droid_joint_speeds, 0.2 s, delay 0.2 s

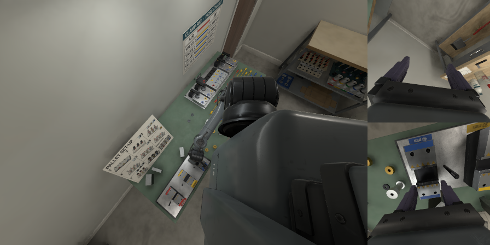R joints -13 40 -60 110 -19 -68 111, 113 -146 91, 0 0 -100, 44 90 0, 59. L joints -20 -6 22 130 21 -84 -38, 337 423 304, 36 22 -91, -14 97 18, 94. Torso joints 740. Base. Head -80 69. Camera 170 -55 998, 6 -36 -93, -98 -17 0

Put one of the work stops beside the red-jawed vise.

[-0.38, -0.01, 0.55, 0.52, -0.59, -0.37, 0.22, 0.37, 0.00, 0.01, 0.00, 0.01, 0.00, -0.02, 0.00, 0.00, -0.005, 0.000, 0.000, 0.00, 0.00, 0.00]
